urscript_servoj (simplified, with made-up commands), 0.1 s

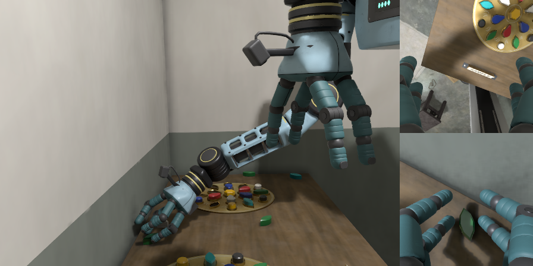R joints 10 -9 29 60 47 -28 13, 573 -271 37, 81 12 -57, 14 -99 0, 31, tips 19 -24 131, 19 24 131, -19 23 131, -19 -23 131. L joints 73 43 -83 110 -103 90 -24, 431 137 289, 0 0 -100, 0 -100 0, 112, tips 19 66 131, 19 -66 131, -19 -66 131, -19 66 131. Torso joints 870. Base. Camera 702 488 374, -33 -93 -15, -94 33 -4
right: servoj([0.1806, -0.1643, 0.5117, 1.0484, 0.8215, -0.4836, 0.2330])
right: rq_move(184)
right: set_thumb([0.019, -0.024, 0.131])
right: set_index([0.019, 0.024, 0.131])
right: set_middle([-0.019, 0.023, 0.131])
right: set_ring([-0.019, -0.023, 0.131])
left: servoj([1.2783, 0.7577, -1.4518, 1.9227, -1.7976, 1.5639, -0.4183])
left: rq_move(0)
left: set_thumb([0.019, 0.066, 0.131])
left: set_index([0.019, -0.066, 0.131])
left: set_middle([-0.019, -0.066, 0.131])
left: set_ring([-0.019, 0.066, 0.131])
set_torso([0.870])
set_base([0.000, 0.000, 0.0000])

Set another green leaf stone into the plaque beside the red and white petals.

right: servoj([0.1888, -0.1558, 0.5109, 1.0194, 0.8487, -0.4706, 0.2134])
right: rq_move(185)
set_base([0.000, 0.000, 0.0001])
